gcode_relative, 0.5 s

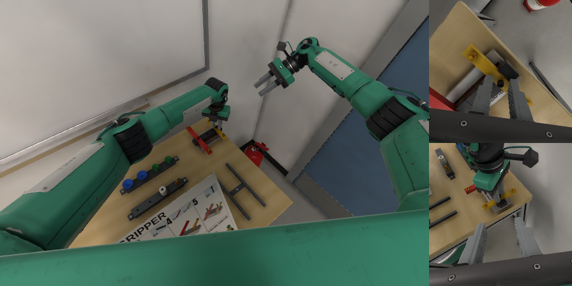R 727 -252 229, -11 76 -64, 99 15 1, 40. L 694 -74 62, 1 -1 -100, -39 -92 1, 22. Base. Camera 129 -10 742, 57 -6 -82, -10 -99 0

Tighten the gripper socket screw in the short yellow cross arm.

T2 G91 G1 X0.3 Y-0.2 Z0.6 A0.1 B0.1 C62.5 S22.2
